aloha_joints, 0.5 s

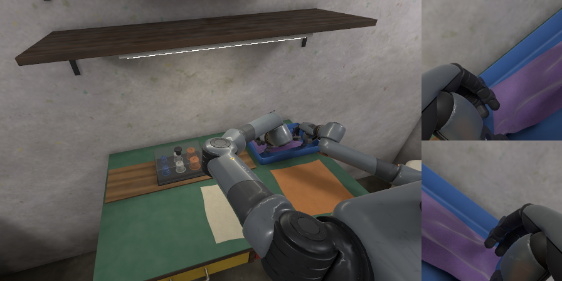R joints 26 43 -34 98 9 -51 52, 693 -228 42, 34 1 -94, 94 0 34, 53, tips 16 6 124, 26 75 125, 6 75 125, -13 40 67. L joints 81 31 -80 74 -140 59 -104, 681 -35 47, 21 -1 -98, -98 0 -21, 33, tips 17 -22 124, 26 -71 124, 6 -71 124, -13 -40 67. Torso joints 587. Base. Camera -55 386 715, 78 -18 -61, -25 -97 -4
[1.407, 0.540, -1.393, 1.287, -2.445, 1.036, -1.817, 0.34, 0.017, -0.022, 0.124, 0.026, -0.071, 0.124, 0.006, -0.071, 0.124, -0.013, -0.040, 0.067, 0.450, 0.757, -0.602, 1.706, 0.163, -0.884, 0.905, 0.55, 0.016, 0.006, 0.124, 0.026, 0.075, 0.125, 0.006, 0.075, 0.125, -0.013, 0.040, 0.067, 0.587, 0.000, 0.000, 0.000]

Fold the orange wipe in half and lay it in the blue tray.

[1.470, 0.622, -1.359, 1.433, -2.349, 1.148, -1.829, 0.46, 0.017, -0.018, 0.124, 0.026, -0.077, 0.125, 0.006, -0.077, 0.124, -0.013, -0.040, 0.067, 0.447, 0.865, -0.531, 1.920, 0.341, -1.094, 0.860, 0.53, 0.016, 0.011, 0.123, 0.027, 0.081, 0.125, 0.006, 0.080, 0.125, -0.013, 0.040, 0.067, 0.587, 0.000, 0.000, 0.000]
